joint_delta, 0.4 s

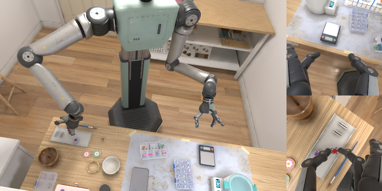R joints 72 70 -118 105 -61 -35 -70, 347 -508 66, 0 -38 -92, -96 -25 10, 17, tips 0 -17 145, 23 92 137, 0 18 147, -23 92 138. L joints -1 -7 33 113 -68 -68 116, 521 299 148, 59 -11 -80, -17 -98 0, 75, tips 0 48 145, 23 -102 130, 0 -45 146, -23 -102 130. Torso joints 840. Base. Camera 910 -250 1159, -54 19 -82, 23 97 7

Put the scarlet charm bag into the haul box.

R511481511529459489524485t500503499i500499501m500495499r500499500 L500500500499500500500499t500499500i500498499m500500500r500498499 B500500500
